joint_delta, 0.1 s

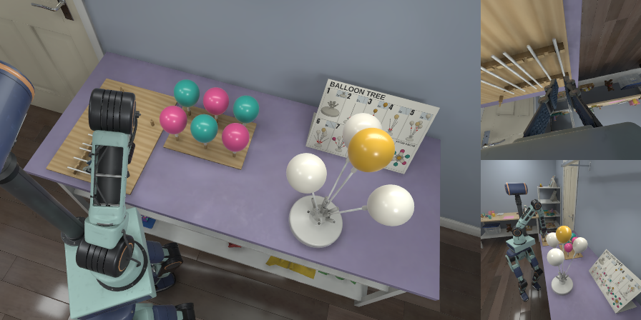R joints -57 36 22 135 98 28 11, -52 427 87, -55 38 -74, -55 -83 -2, 16. Torso joints 377. Base. Camera 244 -297 1225, 19 45 -87, 95 -31 5

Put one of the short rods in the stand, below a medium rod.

R476508512498562486478500
